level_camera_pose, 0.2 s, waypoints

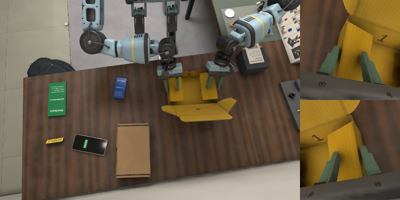R 116 928 312, 19 79 -59, -98 17 -8, 40. L 313 927 324, -10 78 -61, -99 -16 -5, 41. Base. Camera 1008, 1 96 26, 100 -1 0
R529732328519579441402517492040 L578732331490578439401484495041 B500500500

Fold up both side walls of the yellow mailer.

R528735328526580447404527493044 L579735331480580444404473494046
